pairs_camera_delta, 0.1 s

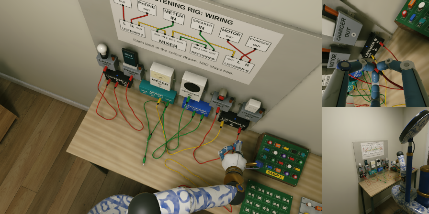R 301 160 1094, 24 -50 83, -22 80 55, 8, tips 0 -10 131, 11 6 132, -11 7 132. Base. Camera 1282, 1 -38 -93

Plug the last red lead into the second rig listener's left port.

position x=+1 y=-23 z=+57 rotation rx=-5.0 ry=-0.1 rz=+1.9 grip=-8 thumb thumb_x=+0 thumb_y=+0 thumb_z=+0 index index_x=-17 index_y=-2 index_z=-12 middle middle_x=+16 middle_y=-4 middle_z=-12 | base forward=+0 left=+0 turn_left=+0.0
